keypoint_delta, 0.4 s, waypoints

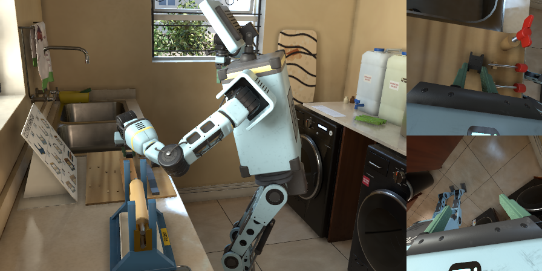R 105 373 2094, 0 100 0, 25 0 97, 110. L -312 633 1639, -7 87 49, 99 -1 16, 30. Base. Camera 666, 1 31 95, 100 -3 0

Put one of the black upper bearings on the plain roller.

R500500500500500499500500499 L500462500470501495530500504 B500500500
